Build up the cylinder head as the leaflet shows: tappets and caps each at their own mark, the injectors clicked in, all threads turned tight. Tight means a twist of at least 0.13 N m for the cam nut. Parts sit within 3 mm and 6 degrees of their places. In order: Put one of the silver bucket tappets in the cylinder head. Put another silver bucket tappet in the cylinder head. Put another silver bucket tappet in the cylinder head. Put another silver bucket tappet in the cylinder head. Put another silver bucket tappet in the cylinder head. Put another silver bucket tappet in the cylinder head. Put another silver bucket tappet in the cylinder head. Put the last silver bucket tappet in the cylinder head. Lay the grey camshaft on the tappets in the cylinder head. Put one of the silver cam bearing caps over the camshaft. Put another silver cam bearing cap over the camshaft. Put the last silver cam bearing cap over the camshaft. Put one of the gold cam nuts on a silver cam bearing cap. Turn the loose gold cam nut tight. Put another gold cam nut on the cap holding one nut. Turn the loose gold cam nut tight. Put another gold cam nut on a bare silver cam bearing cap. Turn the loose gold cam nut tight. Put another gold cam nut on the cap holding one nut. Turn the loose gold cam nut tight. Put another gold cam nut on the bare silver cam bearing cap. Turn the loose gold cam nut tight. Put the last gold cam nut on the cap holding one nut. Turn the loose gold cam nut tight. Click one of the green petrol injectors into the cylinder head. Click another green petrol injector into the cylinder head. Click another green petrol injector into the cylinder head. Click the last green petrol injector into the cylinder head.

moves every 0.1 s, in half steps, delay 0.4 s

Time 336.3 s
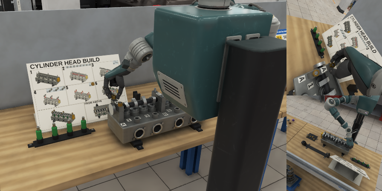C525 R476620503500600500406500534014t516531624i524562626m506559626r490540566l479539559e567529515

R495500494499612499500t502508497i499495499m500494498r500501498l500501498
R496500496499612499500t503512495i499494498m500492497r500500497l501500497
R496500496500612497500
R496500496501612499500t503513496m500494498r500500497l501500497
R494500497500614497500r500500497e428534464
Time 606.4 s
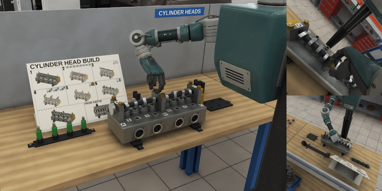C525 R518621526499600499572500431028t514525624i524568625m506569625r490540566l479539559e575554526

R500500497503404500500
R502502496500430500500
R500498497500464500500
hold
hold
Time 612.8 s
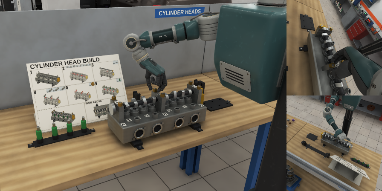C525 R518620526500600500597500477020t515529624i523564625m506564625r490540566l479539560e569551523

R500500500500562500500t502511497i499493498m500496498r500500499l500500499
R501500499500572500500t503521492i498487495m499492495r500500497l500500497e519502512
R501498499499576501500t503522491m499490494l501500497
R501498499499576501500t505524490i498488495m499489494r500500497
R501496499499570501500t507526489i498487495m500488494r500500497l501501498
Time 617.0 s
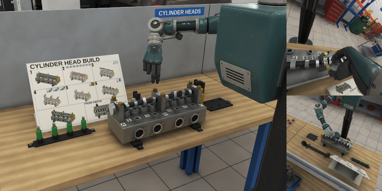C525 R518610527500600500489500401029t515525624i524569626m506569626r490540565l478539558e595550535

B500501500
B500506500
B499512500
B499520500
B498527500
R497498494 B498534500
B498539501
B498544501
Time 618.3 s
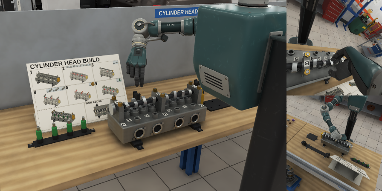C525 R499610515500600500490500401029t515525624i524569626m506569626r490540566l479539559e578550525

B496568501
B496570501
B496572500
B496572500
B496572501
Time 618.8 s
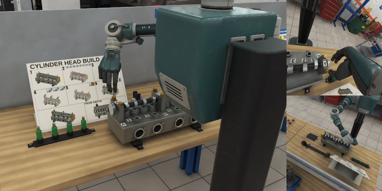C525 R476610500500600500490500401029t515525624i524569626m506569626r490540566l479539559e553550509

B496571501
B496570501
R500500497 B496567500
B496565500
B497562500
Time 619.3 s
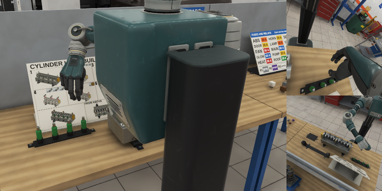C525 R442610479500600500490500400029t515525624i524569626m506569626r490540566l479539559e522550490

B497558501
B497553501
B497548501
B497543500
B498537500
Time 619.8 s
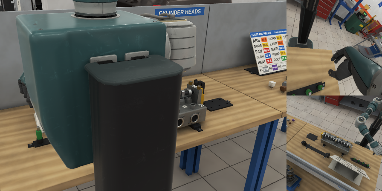C525 R414610461500600500490500400029t515525624i524569626m506569626r490540566l479539559e493550471

B498531500
B499524500
B499518500
B500511500
hold
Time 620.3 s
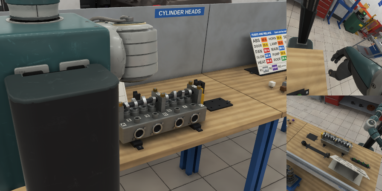C525 R395610448500600500490500400029t515525624i524569626m506569626r490540566l479539559e473550459

hold
hold
hold
hold
hold
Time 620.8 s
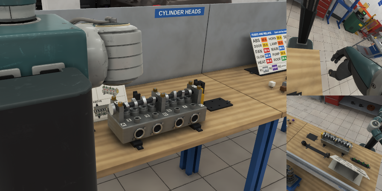C525 R389610445500600500490500400029t515525624i524569626m506569626r490540566l479539559e466550454

R501486499t500498500i500502500m500502500
R510476507500498500500
R527484526500486500500
R542504543500470500500
R551520551501450499500
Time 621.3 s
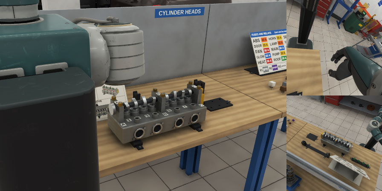C525 R389610445500600500490500400029t515525624i524569626m506569626r490540566l479539559e466550454

R551526551501432499500
R548526548501422499500
R546526547501418499500
R548524546501416499500
R549526547501416499500e485482495
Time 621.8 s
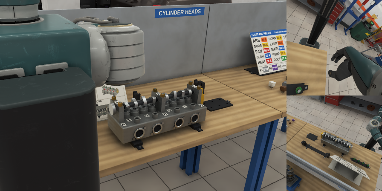C525 R398609455500600500515500401033t515523624i524571626m506571626r490540566l479539559e467549455

R548524548503418500500e493476501
R548524548503418500500e498466504
R548524548501418499500e513468505
R548524548501418499500e521472508
R548524548501418499500
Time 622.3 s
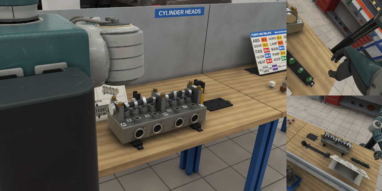C525 R411616467500600500576500435033t515523624i524571626m506571626r490540566l479539559e461548453

R548524548501418499500
R548524548501420499500
R548522548501420501500e566494515
R546522547501420501500
R548524548503420500500
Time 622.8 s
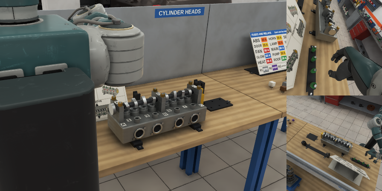C525 R423622481500600500600500501033t515523624i524571626m506571626r490540566l479539559e466540455

R549524550501426499500
R548526548501436499500e576506503
R540530540501460501500
R527536526501480501500e534530498
R512530513e510526499
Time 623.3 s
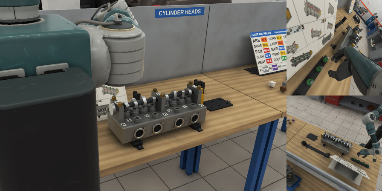C525 R435629494500600500576500566033t515523624i524571626m506571626r490540566l479539559e483537458

R503524503e497522500
hold
R502504496
hold
hold
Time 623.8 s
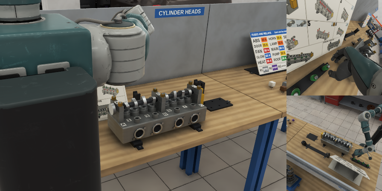C525 R443636501500600500556500583033t515523624i524571626m506571626r490540566l479539559e495541459

hold
R500508497
R500522497
R502538496
R502546496
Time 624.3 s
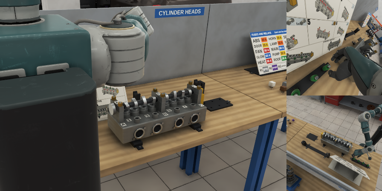C525 R443638501500600500556500583033t515523624i524571626m506571626r490540566l479539559e494542459

R502546496
R500540497
R500528497
R499518496
hold
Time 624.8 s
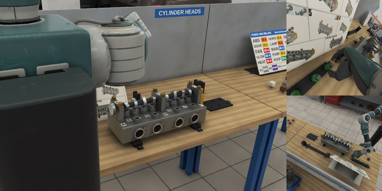C525 R444646501500600500557500582033t515523624i524571626m506571626r490540566l479539559e493546458

hold
hold
hold
hold
R501498499
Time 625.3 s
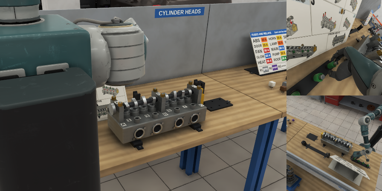C525 R444651501500600500556500583033t515523624i524571626m506571626r490540566l479539559e491550458

hold
hold
R499498499
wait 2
Rt500506500i500493500m500494500
hold
Ri500493500m500494500
Rt500505500i500492499m500494499
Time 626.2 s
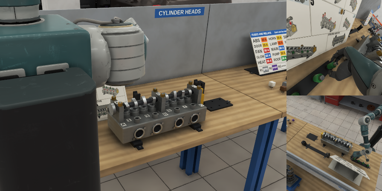C525 R444651501500600500557500583033t515523624i524571626m506571626r490540566l479539559e491550458

Rt500504500i500493500m500494500
Rt500504500i500493500m500494500
Rt500499500i499499500m500495500
Ri499500499m500494500
Rm500494500
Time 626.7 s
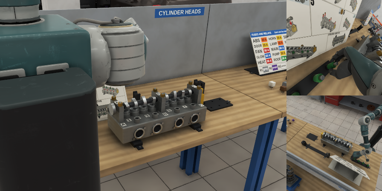C525 R444651501500600500556500583018t515529625i524561626m506563625r490540566l479539559e491550458

Rt501508499i499493499m500499499
Rt502515496i499491498m500498497r500500497l500500498
Rt502517496i499490498m500497497
R499492496i498490497m500495498r500500497l501500497
R500480497t502514496i498489496m500495498r500500497l501501497
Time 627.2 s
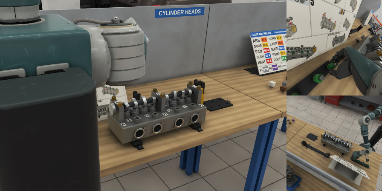C525 R444651502500600500557500582015t514528625i524560626m506556626r490540566l479539559e491550458

R500466497r500500497
R500454497r500500497l500500498
R500438497t503515496m500495498r500500497l500500498
R502418496t503516495i497489496m500494497l500500498
R509400495500504500500t504517495r500501497l500501498
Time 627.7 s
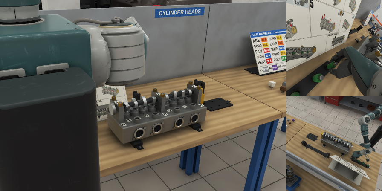C525 R444649501500600500557500582012t514531625i525559627m506557625r490540562l479540556e491549458

R523392492500512500500i496488496l500501498
R543396487500516500500t504519494i496487495m499493497
R561408484499518499500r500501499
R581424479499518499500l500501499
R593438476499520499500r500501499e583466475
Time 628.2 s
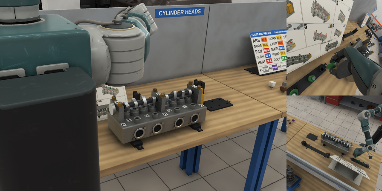C525 R445630501500600500558500581012t514531625i525559626m507557625r490540558l478540553e497539458

R601450474500520500500
R604456474500520500500
R606460473500520500500i497486495m500494497r499502499
R606462475500520497500
R603478475500518497500
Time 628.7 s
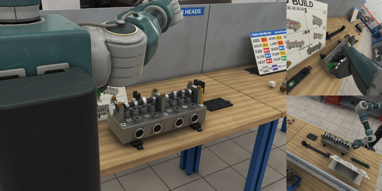C525 R464610497500600500571500571012t514531625i524559626m506556625r490542556l478542551e515528454

R600506475499516499500
R580538480500512500500
R550566486500508500500e530536480
R519574494e503536500
R504568496e496532507
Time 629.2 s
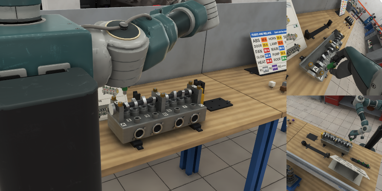C525 R490602491500600500581500558012t514531625i524559626m506556625r490543556l478542551e539528443

R499550499e491520508
R499532496
R499518496
hold
hold
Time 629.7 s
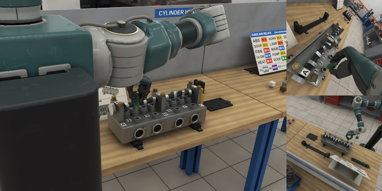C525 R499618489500600500584500554012t514531625i524559626m506556625r490543556l478542551e545536438

hold
R500510494t505525491i496482493m499492496
R502520493t506527490m499491496
R502524493i496481492
R499520496
R499520496
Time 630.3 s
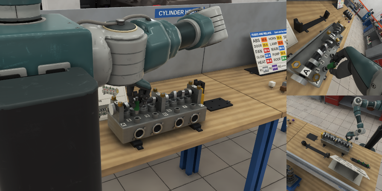C525 R500621489500600500584500554012t514531625i524559626m506556625r490543556l478542551e544537439

R500520497
R500518497
R499518496
R497518497
R499518499
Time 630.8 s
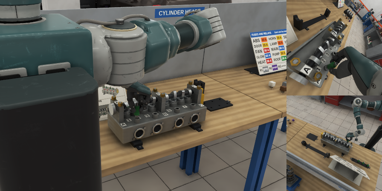C525 R500627488500600500584500554011t515531624i524559626m505556625r490543556l478542551e543539440

R499524499
R499528499t503527490i497483494m500490495
R499528499
R499526499
hold
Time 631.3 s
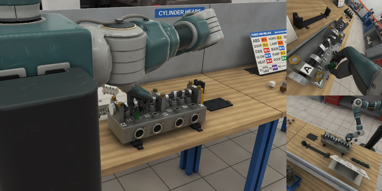C525 R500630488500600501584500554011t514531624i524559626m505556625r490543556l478542551e542540441

hold
R499512499
R499500499
R499494499
R499488499
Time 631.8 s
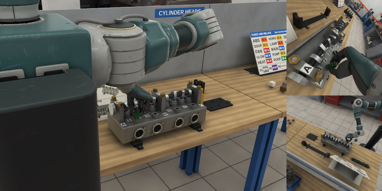C525 R500631488500600501584499554011t513531624i524558626m505556624r490543556l478542551e541540441

R497488497
R496488498
hold
hold
Rt502514496i499491497m500495497
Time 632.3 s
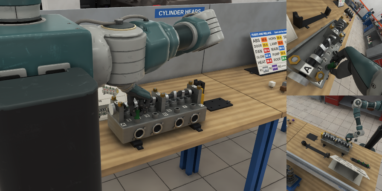C525 R500630488500600500584500554011t513531624i524559627m505556625r490543556l478542551e542540441

R499488499t500499500i500499500m500499500
R499486499i500501500m500501500
R499486499t500499500i499502500m500502500
R497480497t500499499i499503499m500502499
R499468496t500498499m500502499
R496444496t501493499i500509499m500509499r500498504l501498502
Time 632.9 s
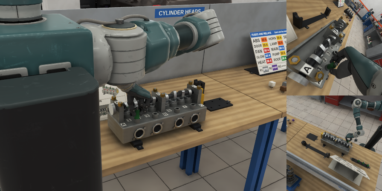C525 R500629488500600500584500554013t513529625i525559627m505556625r490543556l478542551e542540441

R489428497t502492500i500510499m501513500r500499503l500499503e510480490
R459424500500506500500t502496500m501510500r500498507l501498506e484474512
R428438502500512500500i500503500m501505501r500500504l500500504e448474538
R398468505499518499500r500499503
R387494505499524499500r500500502l500500502
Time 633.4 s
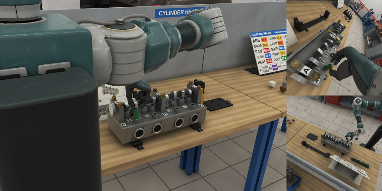C525 R499620488500600500584500554025t513525624i524566626m505564625r490542557l478541552e544538439

R384510504500526500500r500500502
R385512503500526500500r500500502
R385512503499526501500r500500502l501500501
R385512503499526501500
R385514503500526500500r500499501
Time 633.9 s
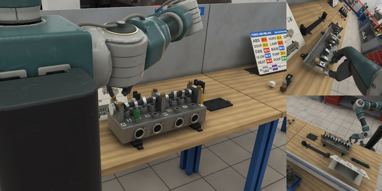C525 R481611489500600500590500544034t515522624i524571626m506571626r490541563l478540557e529533449

R387516505500526500500r500499501l500499501
R391528503500524500500
R402544504501520501500
R431562502501514501500
R458574501
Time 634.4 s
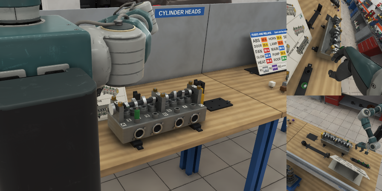C525 R449615492501600500598500520033t515523624i524571626m506571626r490541565l479540559e499537458

R483570499
R496558498
R500540497
R500526497500500500500
R499512499
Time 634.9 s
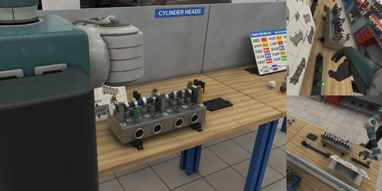C525 R430629493500600500600500507033t515523624i524571626m506571626r490540566l478539559e473548457

hold
hold
hold
R499508499
R500520500
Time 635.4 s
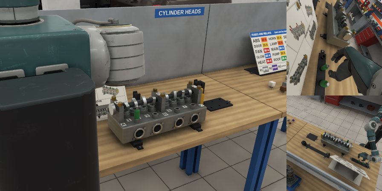C525 R430637493500600500600500507033t515523624i524571626m506571626r490540566l478539559e470554455

R499538501
R499546501
R499548499
R499540499
R500528497
R500518497
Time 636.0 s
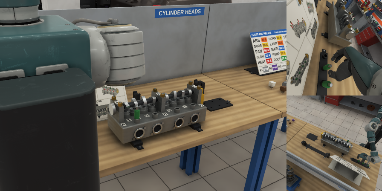C525 R430642494500600500600500507033t515523624i524571626m506571626r490540566l478539559e468557454

hold
hold
hold
Rt500502501i500496500m500497500
Rt500504501i500494500m500494500
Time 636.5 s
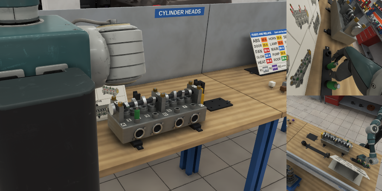C525 R430651494500600500600500507033t515523624i524571626m506571626r490540566l478539559e465563451

Ri500494500
Rt500506500i500494500m500494500
Rt500506500i500494500m500494500
Rt500506500i500494500m500494500
Rt500505500i500493500m500494500
Rt500501499i500498499m500494499
Rt501508498i499495498m500497498
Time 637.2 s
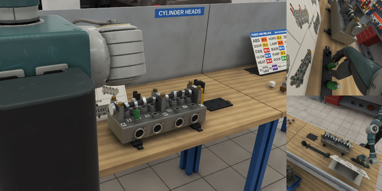C525 R430651494500600500600500507023t515527625i524564626m506565626r490540566l478539559e464563451

R499500496t501515495i498493497m500495497r500500497l501501498
R499498496t502519495m500495497
R499486496t501514496m500495498r500500497l501501497
R500474497i499493498r500500497l501500498
R500460497l501500498
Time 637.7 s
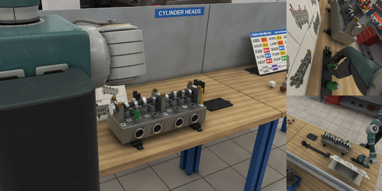C525 R430650494500600500600500507015t515529625i524560626m506559626r490540566l478539559e464563451

R499448496r500500497l500500498
R499428496
R500410497m499494497r500501497l500500498
R503394497500496500500
R507388496500494500500r500501497l500501498
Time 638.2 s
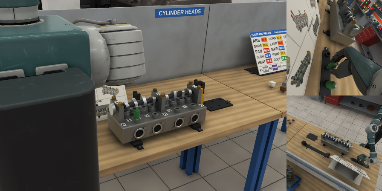C525 R430648494500600500600500507013t515532625i524560626m507560626r490540562l479540556e466560452

R524390497500492500500e543426514
R544398497500492500500t502514495i498492497r500501498l500501498
R572420501500490500500t502516495i498491497m500493497e576428508
R593444500499490499500t502518494i498490496r500501499l500501499
R608468501499490499500m500492497r500502499
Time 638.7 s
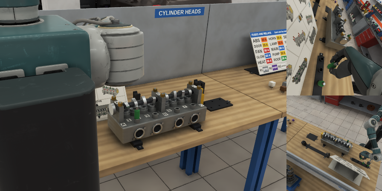C525 R430627494500600500600500509013t515532625i524560626m506560625r490541559l479540553e474546457

R612482502501492499500
R613492501501492499500
R612492502500490500500
R613494501499490499500
R613494504501490499500
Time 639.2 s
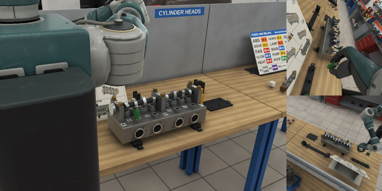C525 R449606495500600500598500518013t515532624i524559625m506560625r490542556l478542551e495531458

R615494503501490499500
R613492501500490500500
R613492501500492500500
R612496502501492499500
R609510502501492499500
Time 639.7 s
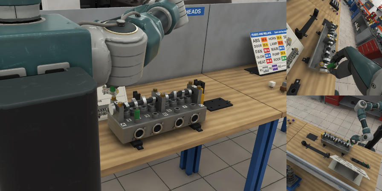C525 R475605496500600500597500525013t515532624i524559625m506559625r490543556l478542551e522529452

R600528502501494499500
R574552500
R544568500
R516566499
R504556499
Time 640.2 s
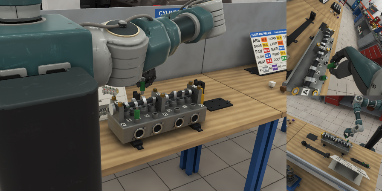C525 R504604497500600500595500533013t515532624i524559625m506559625r490543556l478542551e545532438

R500540497
R499526496500500500500
hold
hold
hold
